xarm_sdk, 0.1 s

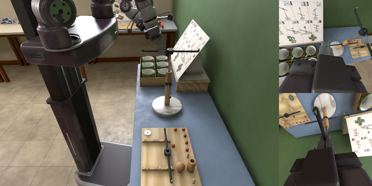R 360 104 353, 36 1 -93, -14 99 -4, 8. L 311 286 369, 77 -9 -63, -11 -99 1, 4. Base. Camera 446 -699 686, -20 79 -58, 97 22 -4
right.set_servo_cartesian([360.3, 104.3, 353.1, -177.7, 20.7, -171.3])
right.set_gripper_position(70)
left.set_servo_cartesian([311.0, 286.0, 368.8, 179.5, -50.9, -5.9])
left.set_gripper_position(37)
base.move(0.0, 0.0, 0.0)

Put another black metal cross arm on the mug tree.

right.set_servo_cartesian([359.7, 103.7, 348.3, -177.7, 20.8, -171.3])
right.set_gripper_position(0)
left.set_servo_cartesian([310.8, 285.7, 369.0, 179.5, -50.9, -5.9])
left.set_gripper_position(64)
base.move(0.1, 0.0, 0.0)
